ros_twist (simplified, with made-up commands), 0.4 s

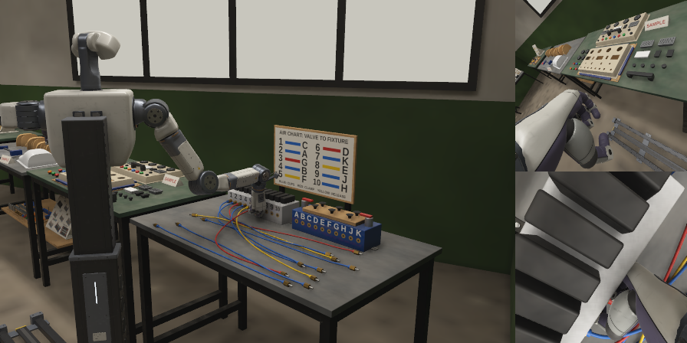R 375 -639 33, 70 36 -62, -53 -33 -78, 1, tips 15 35 106, 19 57 108, 7 45 62, -10 44 55, -22 42 51. L 501 255 317, 0 0 -100, -100 0 0, 15, tips 17 -25 106, 17 -68 107, 6 -44 74, -10 -40 66, -21 -39 60. Base. Camera -1789 -329 728, 96 -15 -22, -15 -99 0

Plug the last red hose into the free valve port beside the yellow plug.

right_twist: {linear: {x: -0.016, y: 0.019, z: -0.003}, angular: {x: -0.07, y: -0.05, z: 0.07}}
right_gripper: {position: 0.000}
right_thumb: {thumb_x: 0.000, thumb_y: 0.000, thumb_z: 0.000}
right_index: {index_x: 0.000, index_y: 0.000, index_z: 0.000}
right_middle: {middle_x: 0.000, middle_y: 0.000, middle_z: 0.000}
right_ring: {ring_x: 0.000, ring_y: 0.000, ring_z: 0.000}
right_little: {little_x: 0.000, little_y: 0.000, little_z: 0.000}
left_twist: {linear: {x: 0.000, y: 0.000, z: 0.000}, angular: {x: 0.00, y: 0.00, z: 0.00}}
left_gripper: {position: 0.016}
left_thumb: {thumb_x: 0.000, thumb_y: 0.000, thumb_z: 0.000}
left_index: {index_x: 0.000, index_y: 0.000, index_z: 0.000}
left_middle: {middle_x: 0.000, middle_y: 0.000, middle_z: 0.000}
left_ring: {ring_x: 0.000, ring_y: 0.000, ring_z: 0.000}
left_little: {little_x: 0.000, little_y: 0.000, little_z: 0.000}
cmd_vel: {linear: {x: 0.000, y: 0.000}, angular: {z: 0.000}}
